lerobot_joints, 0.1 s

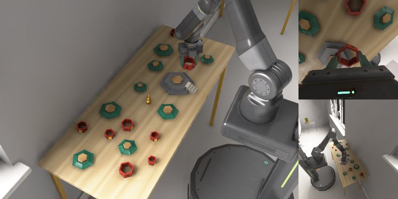R joints 18 48 101 -1 31 32, 448 -198 787, -1 0 -100, -77 -64 1, 59. Torso joints 441. Base. Camera 59 966 1852, 31 -60 -74, -89 -47 0
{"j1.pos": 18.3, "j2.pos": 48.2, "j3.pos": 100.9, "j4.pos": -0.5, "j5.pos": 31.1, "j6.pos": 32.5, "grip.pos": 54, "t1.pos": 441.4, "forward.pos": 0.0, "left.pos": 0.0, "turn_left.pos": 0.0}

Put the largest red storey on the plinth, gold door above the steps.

{"j1.pos": 13.4, "j2.pos": 47.9, "j3.pos": 102.1, "j4.pos": -0.2, "j5.pos": 30.1, "j6.pos": 55.0, "grip.pos": 47, "t1.pos": 441.4, "forward.pos": 0.0, "left.pos": 0.0, "turn_left.pos": 0.0}
